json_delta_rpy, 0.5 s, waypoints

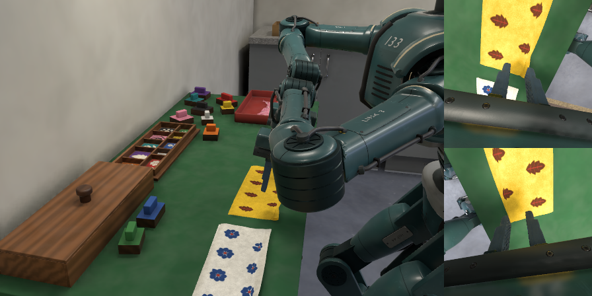R 330 -21 59, 17 1 -99, 99 1 17, 26. L 328 161 60, 16 0 -99, -99 -1 -16, 25. Base. Camera 236 948 490, 23 -89 -40, -97 -25 0

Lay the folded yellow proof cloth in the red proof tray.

{"right": {"position": {"x": -7.7, "y": 3.4, "z": -36.8}, "rotation": {"roll": 0.0, "pitch": 10.1, "yaw": -0.1}, "grip": 0.20}, "left": {"position": {"x": -10.7, "y": 2.4, "z": -37.2}, "rotation": {"roll": -0.1, "pitch": 9.7, "yaw": 0.0}, "grip": 0.20}, "base": {"forward": 0.1, "left": 0.0, "turn_left": 0.0}}
